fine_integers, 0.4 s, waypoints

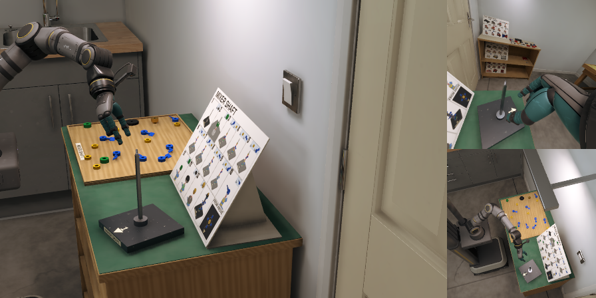R 431 -394 231, 42 -28 -87, -56 -83 0, 26, tips 12 12 105, 13 65 108, 5 37 62. Base. Camera 212 -1771 760, 30 87 -38, 94 -33 0
43087,-39351,23142,27720,-8419,7445,2620,1191,1200,10525,1316,6476,10839,523,3684,6194,0,0,0

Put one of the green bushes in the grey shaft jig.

43065,-23167,18836,28231,-7467,7509,3642,1291,600,10425,1316,7275,10539,524,3689,6235,5,8,1
